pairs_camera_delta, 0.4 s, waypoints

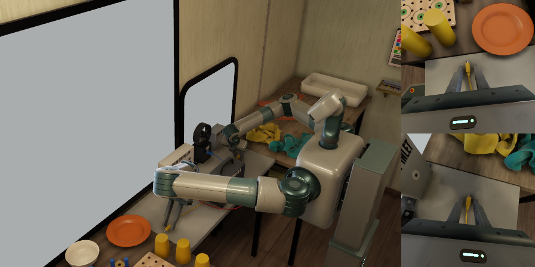R 210 118 2300, 22 47 85, 88 27 -38, 32. L -139 402 1829, -31 95 9, -83 -31 46, 32. Base. Camera 1336, 3 -85 -53

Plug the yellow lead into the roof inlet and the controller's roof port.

R: position x=+1 y=+1 z=+0 rotation rx=+0.0 ry=+0.0 rz=+0.1 grip=-32 | L: position x=+1 y=+0 z=+0 rotation rx=+0.1 ry=+0.0 rz=+0.0 grip=-32 | base forward=+0 left=+0 turn_left=+0.0
